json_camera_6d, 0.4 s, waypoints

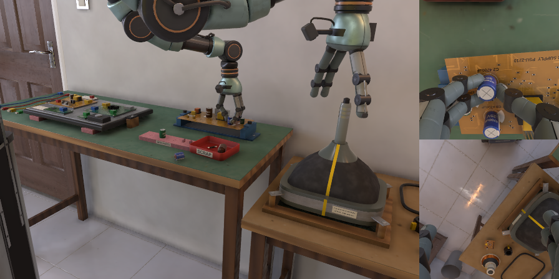R 238 -76 613, -2 94 35, -17 -35 92, 126, tips 0 -75 146, 12 74 147, -12 74 147. L 75 -77 1194, 3 95 30, -80 -16 58, 9, tips 0 14 143, 12 -14 146, -12 -10 145. Base. Camera 408, 2 -94 -35
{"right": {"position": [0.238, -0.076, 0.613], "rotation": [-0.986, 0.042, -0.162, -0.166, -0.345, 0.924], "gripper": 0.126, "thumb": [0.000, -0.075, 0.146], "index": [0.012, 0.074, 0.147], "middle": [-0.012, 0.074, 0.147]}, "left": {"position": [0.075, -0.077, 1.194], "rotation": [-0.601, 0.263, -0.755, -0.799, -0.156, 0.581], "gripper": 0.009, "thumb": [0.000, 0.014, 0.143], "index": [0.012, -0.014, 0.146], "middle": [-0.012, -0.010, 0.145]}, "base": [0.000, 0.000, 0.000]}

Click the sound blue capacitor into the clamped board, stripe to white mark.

{"right": {"position": [0.240, -0.076, 0.615], "rotation": [-0.986, 0.040, -0.162, -0.166, -0.344, 0.924], "gripper": 0.126, "thumb": [0.000, -0.075, 0.146], "index": [0.012, 0.074, 0.147], "middle": [-0.012, 0.074, 0.147]}, "left": {"position": [0.074, -0.071, 1.196], "rotation": [-0.601, 0.255, -0.758, -0.799, -0.162, 0.579], "gripper": 0.000, "thumb": [0.000, -0.025, 0.116], "index": [0.012, 0.020, 0.126], "middle": [-0.012, 0.021, 0.127]}, "base": [0.001, 0.000, -0.001]}
